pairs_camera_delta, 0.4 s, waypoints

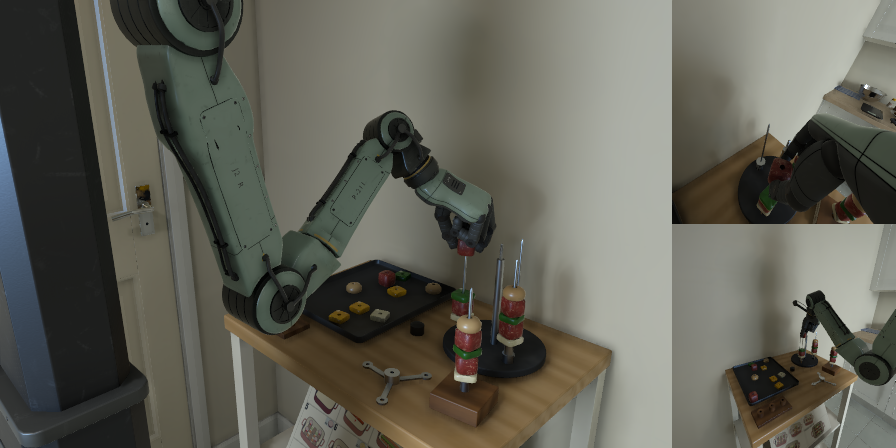R 244 35 1038, 16 79 59, 90 13 -41, 15, tips 20 33 148, 21 80 150, 8 54 76, -14 52 67. Base. Camera 584, -1 -95 -32

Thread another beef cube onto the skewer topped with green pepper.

position x=+0 y=+58 z=+22 rotation rx=+0.4 ry=+13.6 rz=+4.0 grip=-14 thumb thumb_x=+1 thumb_y=+12 thumb_z=-3 index index_x=+2 index_y=-11 index_z=-3 middle middle_x=+0 middle_y=+0 middle_z=+0 ring ring_x=+0 ring_y=+0 ring_z=+0 | base forward=+1 left=+0 turn_left=+0.0
